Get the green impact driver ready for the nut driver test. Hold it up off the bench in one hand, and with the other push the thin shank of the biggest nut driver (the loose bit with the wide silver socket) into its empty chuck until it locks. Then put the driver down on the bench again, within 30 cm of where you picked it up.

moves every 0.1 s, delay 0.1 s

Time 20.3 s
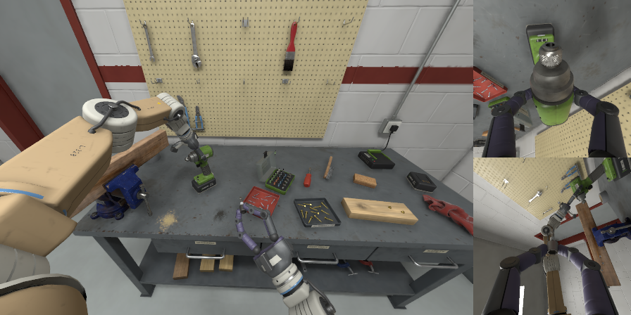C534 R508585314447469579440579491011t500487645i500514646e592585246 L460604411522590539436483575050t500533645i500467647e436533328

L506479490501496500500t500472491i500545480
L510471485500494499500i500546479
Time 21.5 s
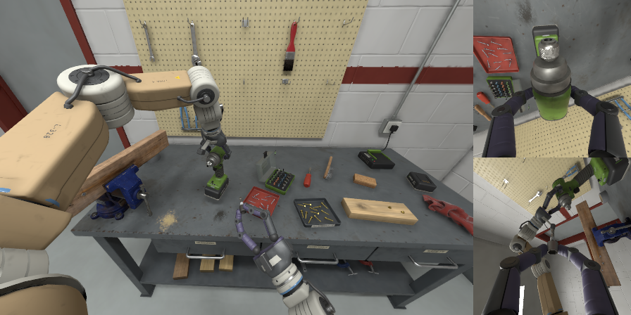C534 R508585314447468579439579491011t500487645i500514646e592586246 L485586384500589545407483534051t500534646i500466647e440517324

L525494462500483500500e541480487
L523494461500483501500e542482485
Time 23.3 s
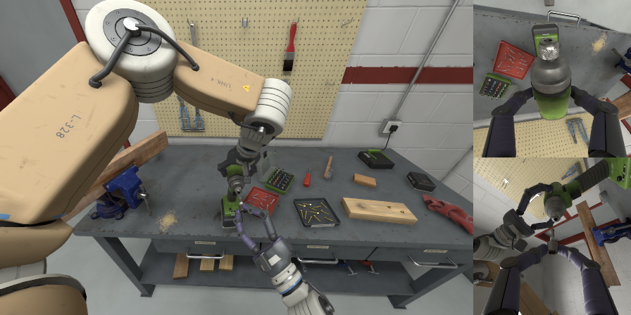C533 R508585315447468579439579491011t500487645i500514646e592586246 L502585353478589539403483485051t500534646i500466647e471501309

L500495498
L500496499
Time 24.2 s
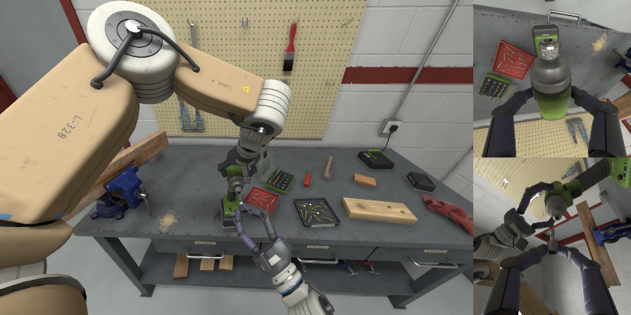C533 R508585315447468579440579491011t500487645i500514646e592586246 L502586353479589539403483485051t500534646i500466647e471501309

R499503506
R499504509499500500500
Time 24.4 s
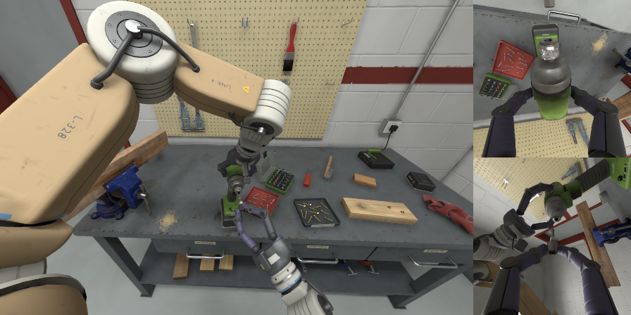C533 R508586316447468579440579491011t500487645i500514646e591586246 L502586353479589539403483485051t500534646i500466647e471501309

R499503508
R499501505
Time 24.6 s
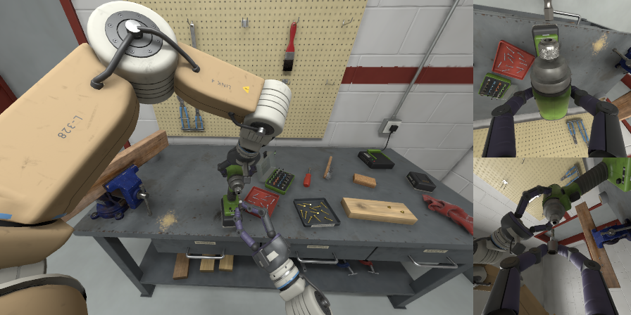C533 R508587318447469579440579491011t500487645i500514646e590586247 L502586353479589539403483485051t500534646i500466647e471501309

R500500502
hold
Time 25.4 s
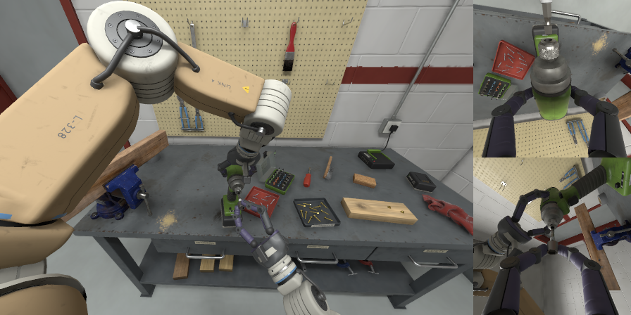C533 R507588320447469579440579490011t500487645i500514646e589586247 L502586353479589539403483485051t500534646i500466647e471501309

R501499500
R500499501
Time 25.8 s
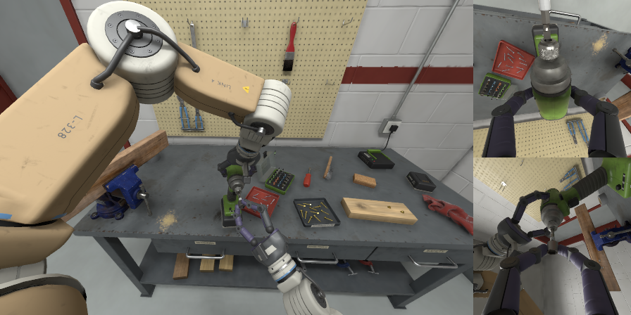C533 R507588321447469579440579490011t500487645i500514646e589586247 L502586353479589539403483485051t500534646i500466647e471501309

R500498503
R499498503
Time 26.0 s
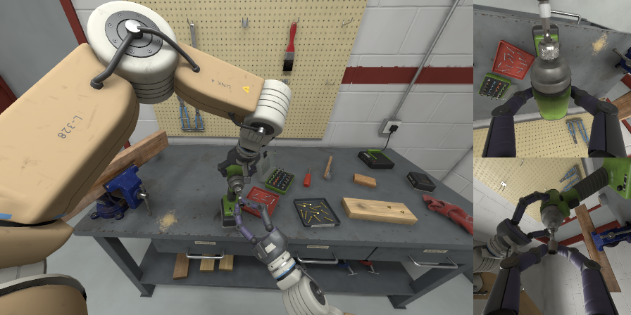C533 R507588322447469579440579490011t500487645i500514646e588586247 L502586353479589539403483485051t500534646i500466647e471501309

R499498504
R500498504
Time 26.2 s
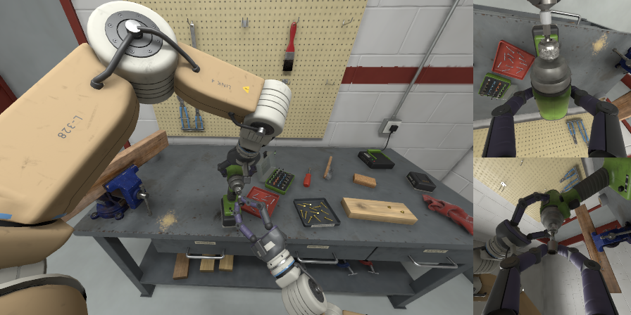C533 R507588323447469579440579490011t500487645i500514646e588586248 L502586353478589539403483485051t500534646i500466647e471501309

R500498503
R500498503
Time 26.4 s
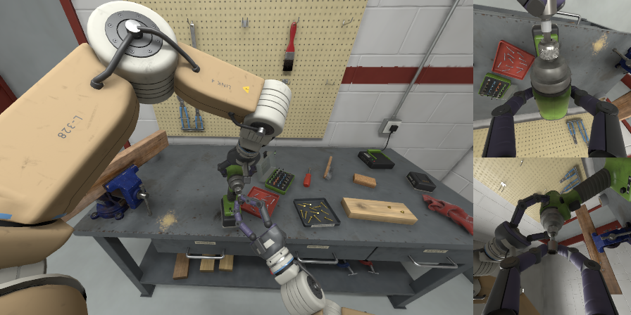C533 R507588325447469579439579490011t500487645i500514646e587586248 L502586353479589539403483485051t500534646i500466647e471501309

R500498502
R500498501
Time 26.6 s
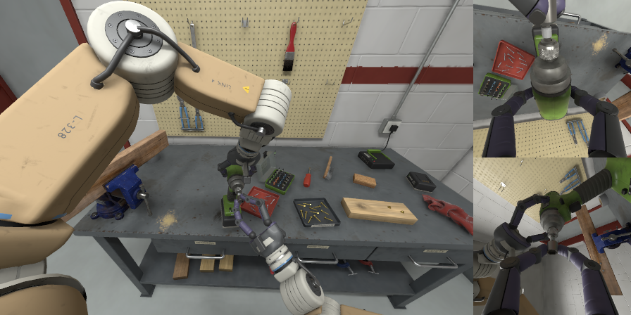C533 R507588326447469579440579490011t500487645i500514646e587585248 L502586353478589539403483485051t500534646i500466647e471501309

hold
R500498500500501500500
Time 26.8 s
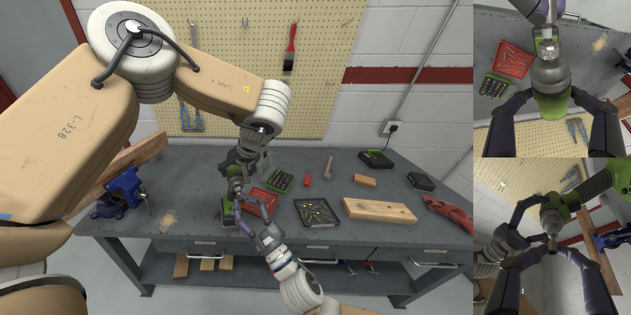C533 R507588326447469579440579490011t500487645i500514646e587585248 L502586353478589540403483485051t500534646i500466647e471501309

hold
R501498499
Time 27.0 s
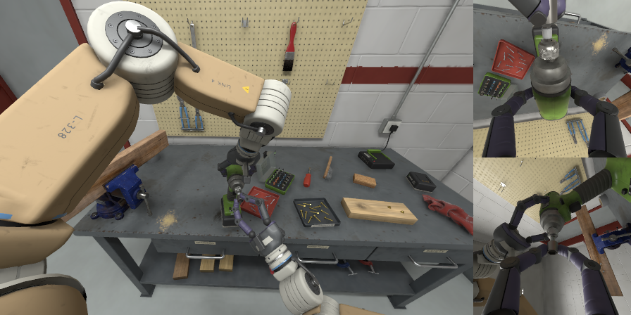C533 R507588326447469579440579490010t500487645i500514646e586585248 L502586353478589540403483485051t500534646i500466647e471501309

R501498500
R500498501
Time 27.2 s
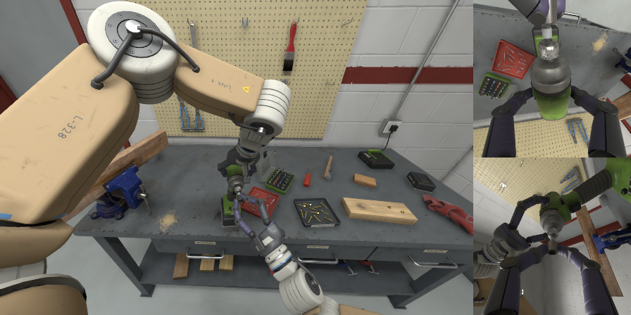C533 R507588326447469579440579490011t500487645i500514646e586586248 L502586353478589540403483485051t500534646i500466647e471501309

R500498503
R500498505
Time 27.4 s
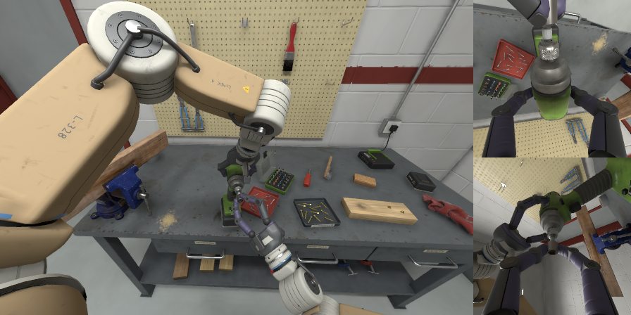C533 R507588327447469579440579490010t500487645i500514646e586586248 L502586354478589540403483485051t500534646i500466647e471501309

R500498507
R500497507
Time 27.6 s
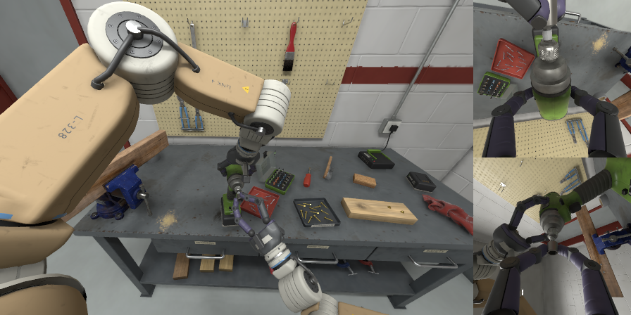C533 R506588327447469579440579490010t500487645i500514646e586586248 L502586354478589540403483485051t500534646i500466647e471501309

R501497506
R501497505
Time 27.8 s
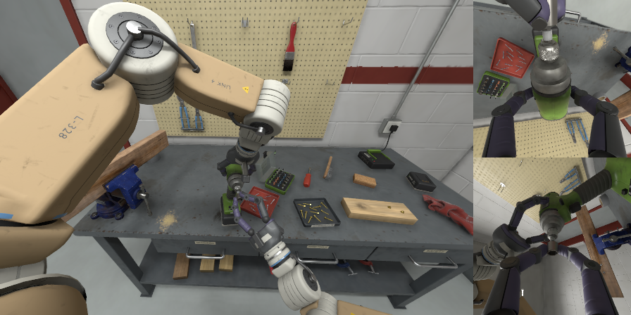C533 R506588328447469579439579490010t500487645i500514646e585586249 L502586354478589540403483484051t500534646i500466647e471501309

hold
hold
R501497502
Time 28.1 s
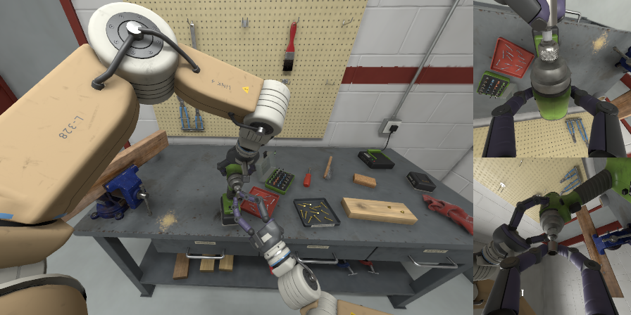C533 R506588328447469579439579490010t500487645i500514646e585586249 L502586355478589540403483484051t500534646i500466647e471501309

R502497499
R502498496
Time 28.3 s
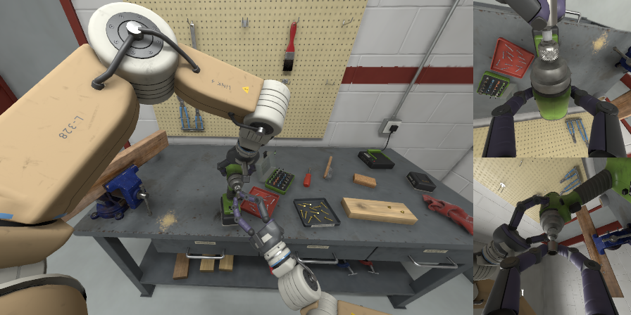C533 R506588328447469579439579490010t500487645i500514646e585586249 L502586355478589540403483484051t500534646i500466647e471501309

R502498493
R502498492
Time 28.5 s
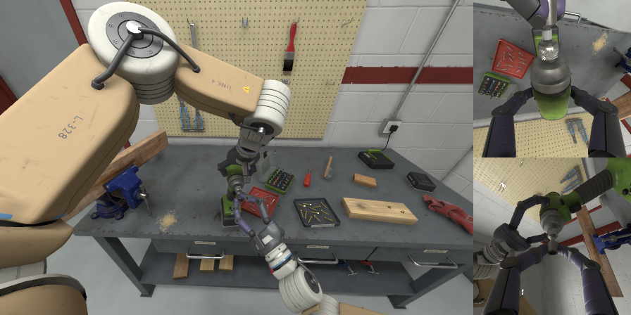C533 R507588327447469579440579490010t500487645i500514646e586586248 L502586354478589540403483485051t500534646i500466647e471501309

R501498492
hold
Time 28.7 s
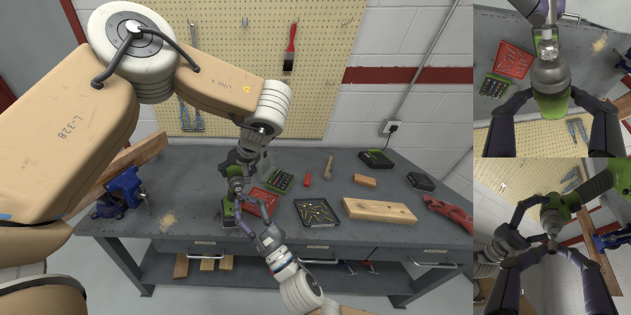C533 R507588326448469579440579491011t500486645i500514646e587586248 L502586353478589539403483485051t500534646i500466647e471501309

hold
hold
R501498497t500514494i500479490
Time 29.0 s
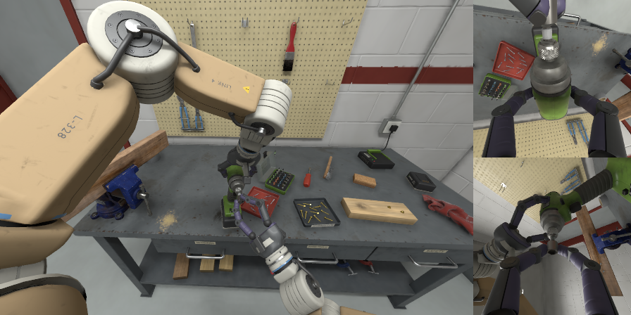C533 R507588325448469580440579491011t500486645i500514646e587586248 L502586353479589539403483485051t500534646i500466647e471501309

R501498498t500499500i500499500
R501499499t500498500i500502500
R500499499t500496500i500504500
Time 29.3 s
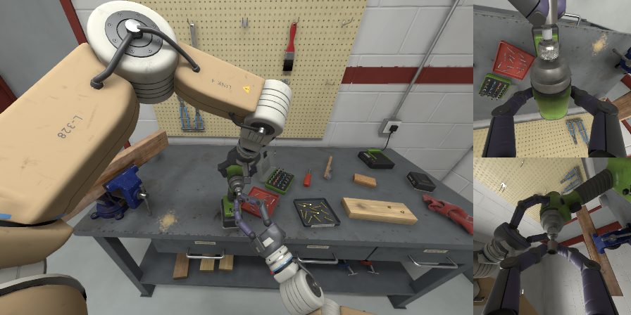C533 R507588326448469579440579491012t500486645i500515646e587586248 L502586353478589539403483485051t500534646i500466647e471501309

Rt500491500i500509500
R501498497t500491501i500510500
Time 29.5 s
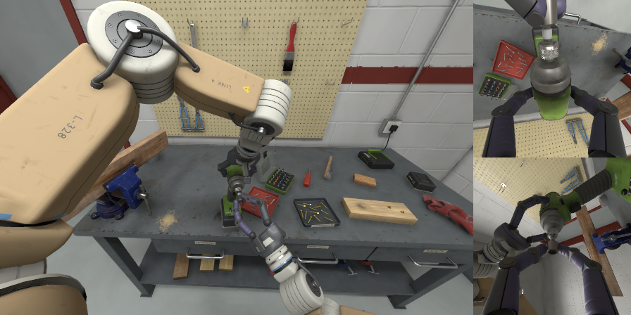C533 R507588326447469579440579491016t500484645i500516647e587586248 L502586353478589539403483485051t500534646i500466647e471501309

R501498495i500507500 L500494498
R501498492i500503500 L500494499
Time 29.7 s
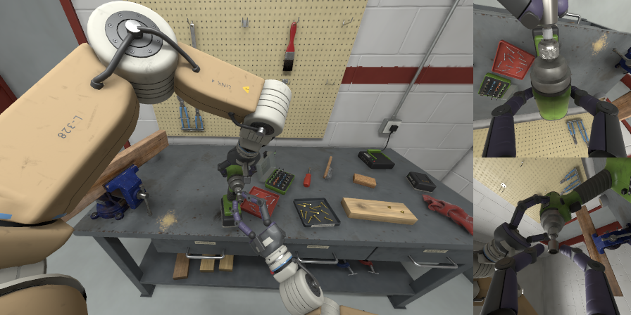C533 R507588326448469579440579491028t500477645i500522647e587586248 L502586353478589539403483485051t500534646i500466647e471501309

R502498488 L499495502
R502499484e506498499 L497495506
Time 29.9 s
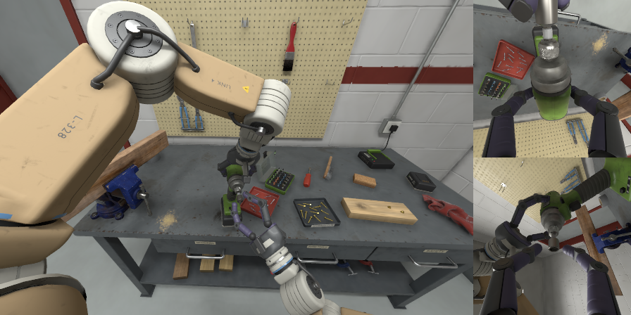C533 R507588324448469579440579491033t500475646i500525647e587586247 L502586354479589539403483485051t500534646i500466647e471501309

R503499479 L494495511
R504498475 L492495516
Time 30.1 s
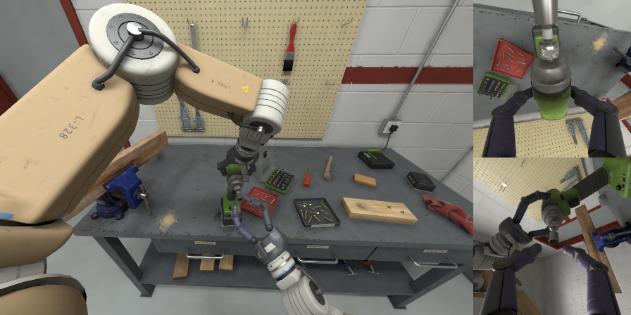C533 R507588321447470579440579490034t500475646i500525647e589586247 L501586355478589539403483485051t500534646i500466647e471502310

R504499473 L489496520
R504499473e510508488 L486497523e497506506
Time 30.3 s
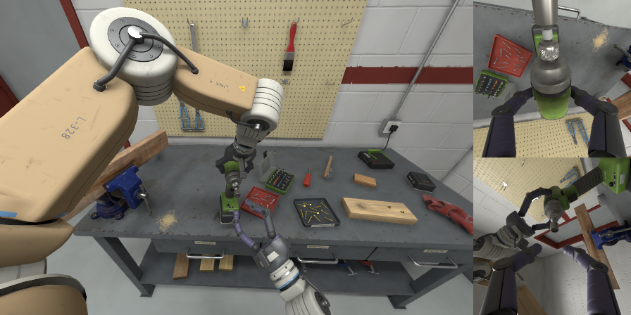C533 R508588316448470580440579490034t500475646i500525647e591586246 L499586359478589539403483485051t500534646i500466647e470503311

R503499476e510510486 L483499526e496508507
R502498482e507507489 L481501526e494512511
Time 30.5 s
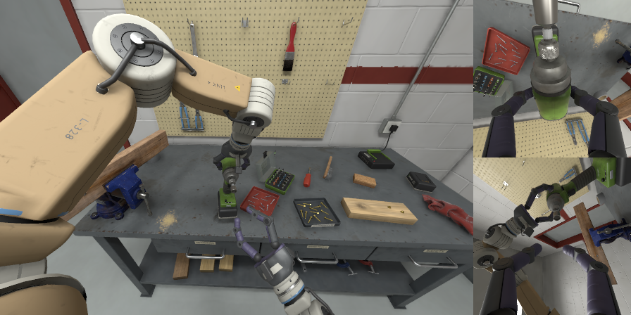C533 R509588311448470580440579490034t500475646i500525647e593588243 L496587365478590539403483485051t500534646i500466647e468504312

R501498487 L479504525
R501498491 L478506523e490517514
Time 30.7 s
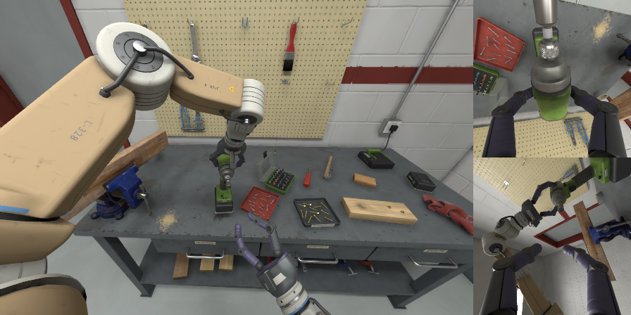C533 R510588307448470580440579490034t500475646i500525647e594590241 L492588372478589539403483485051t500534646i500466647e466506315

L480509519e491520514
L483511516e492520512
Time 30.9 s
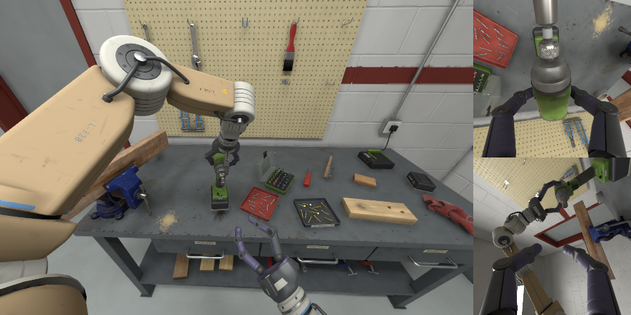C533 R510588305448470580440579490034t500475646i500525647e595591240 L488591376478589539403483485051t500534646i500466647e463510318

L486511512
L489510508
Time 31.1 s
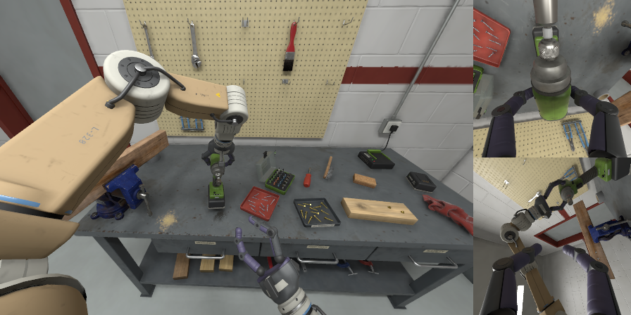C533 R510588305448470579440579490034t500475646i500525647e595591239 L483595382478589539403483485051t500534646i500466647e460514321

L492509504
L496507501
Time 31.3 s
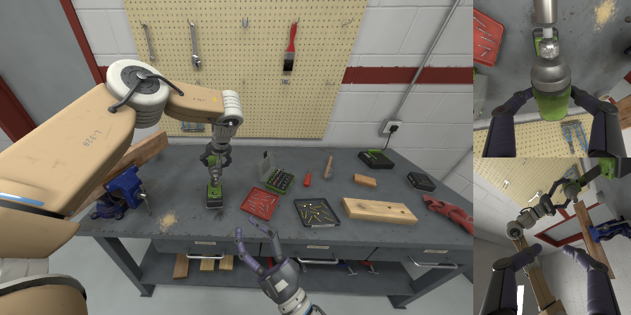C533 R510588305448469579440579491034t500475646i500525647e595591239 L480599384478589539403483485051t500534646i500466647e459517322

L499504499
L500502497
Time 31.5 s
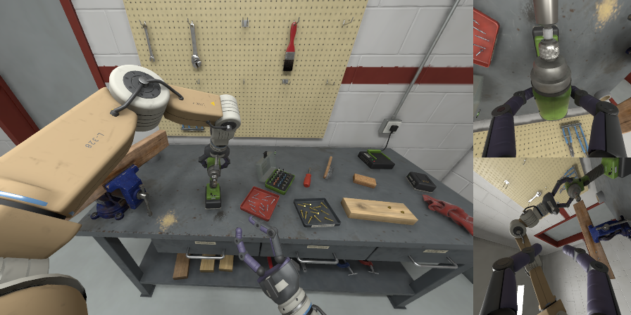C533 R510588305448469579440579491034t500475646i500525647e595591239 L479601386478589540403483485051t500534646i500466647e458518323

L501502497e502511503
L501503497
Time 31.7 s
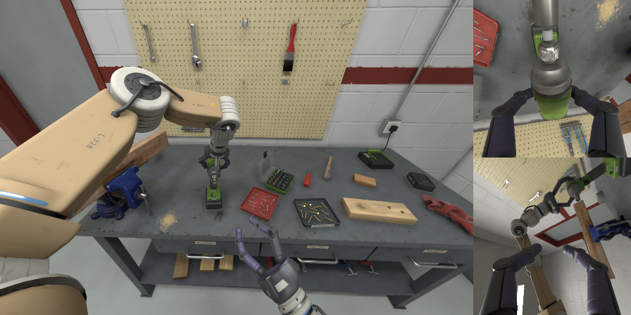C533 R510588305448469579440579491034t500475646i500525647e595591240 L479602386478589540403483485051t500534646i500467647e458519324

L500503497
Lt500469490i500543482
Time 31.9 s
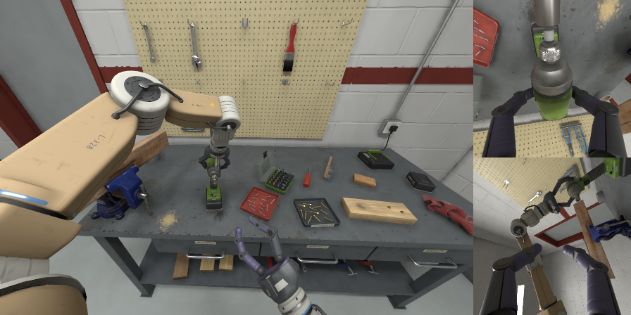C533 R510588305448469579440579491034t500475646i500525647e595591240 L479602386478589540403483485051t500535646i500468646e457521325

L501503497
hold
hold
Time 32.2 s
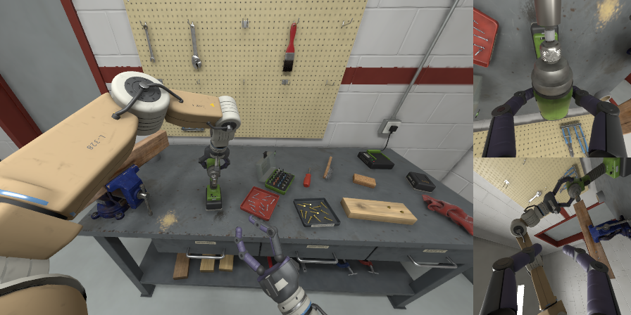C533 R510588306448469579440579491034t500475646i500525647e595591241 L479602386478589540403483485051t500535646i500468646e457521325

L500506497t500484496i500523494
L501505497t500501500i500501500
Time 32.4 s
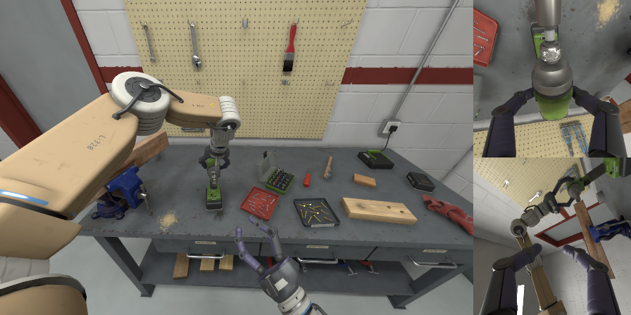C533 R510588306448469579440579491034t500475646i500525647e595591241 L479602386478589540403483485051t500535646i500468646e458521325

L501503496t500502500i500498500
L501502496t500502500i500495501
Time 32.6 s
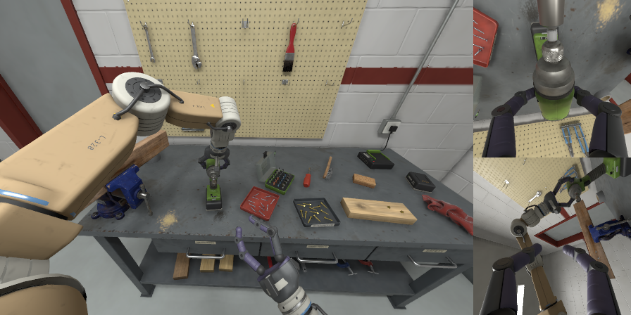C533 R510588306448469579440579491034t500475646i500525647e595591241 L479602387478589540403483485052t500538645i500469646e458521325

L502500496t500507500i500486501
L503498496t500512500i500483500
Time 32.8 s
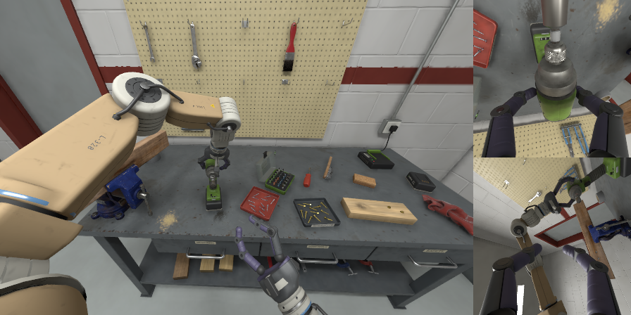C533 R510588306448469579440579491034t500475646i500525647e595591240 L479603386478589540403482485059t500542646i500466646e458521325

L502497496t500511500i500487500
L502496496t500507500
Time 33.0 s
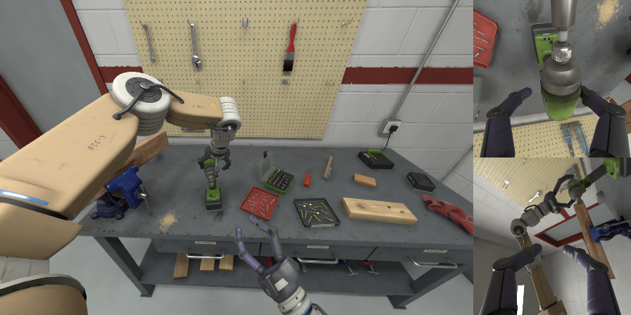C533 R510588306448469579440579491034t500475646i500525647e595591240 L479603386478589540403482485074t500549646i500458647e458521325

L502492495
L502487494
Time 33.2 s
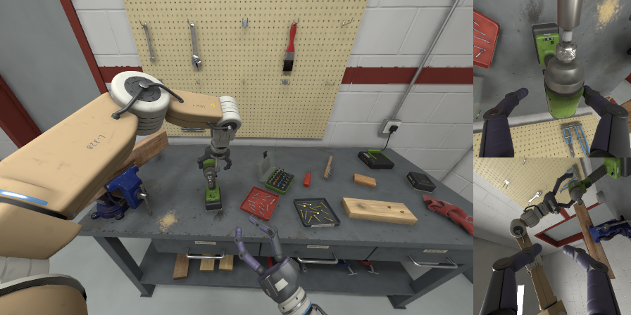C533 R510588305448469579440579491034t500475646i500525647e595591240 L479602385478589540403483485086t500555646i500452647e458520324

L502477492t500497500
L503469490t500495500
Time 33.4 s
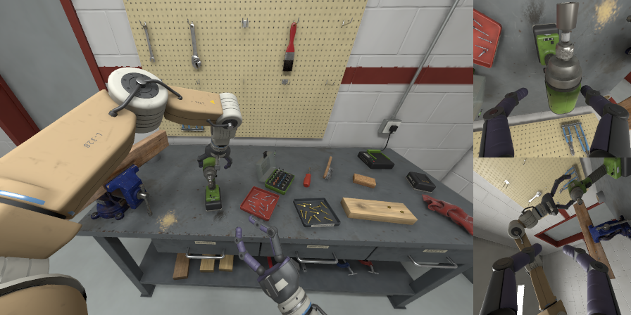C533 R510588305448469579440579491034t500475646i500525647e595591240 L480599384478589540403483485087t500556646i500452647e457519324

L505467489t500494500
L505468490
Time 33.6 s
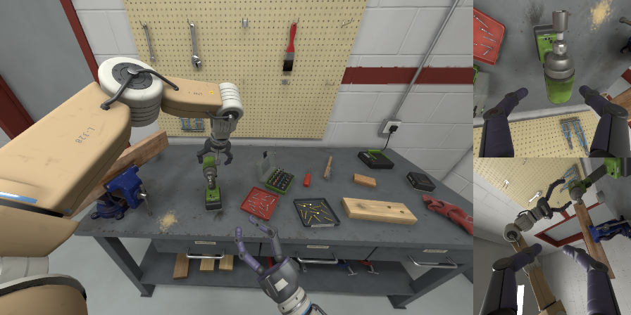C533 R510588305448469579440579491034t500475646i500525647e595591240 L480593383478589540403483485085t500553646i500452647e457515323

L504475492
L502484494e507490493
